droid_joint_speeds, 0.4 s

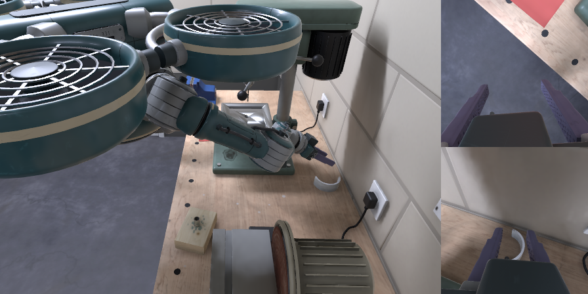R joints 50 38 -77 73 3 -58 94, 523 -320 134, 72 -40 -57, -49 -87 0, 36. L joints 47 63 -57 108 71 -90 39, 310 283 162, 0 0 -100, 0 -100 0, 80. Torso joints 735. Camera -258 -628 739, 56 59 -59, 72 -69 0

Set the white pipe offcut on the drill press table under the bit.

[0.01, 0.00, -0.01, -0.01, 0.00, 0.01, 0.00, 0.55, 0.00, 0.00, 0.01, 0.00, 0.00, -0.01, 0.00, 0.00, -0.087]
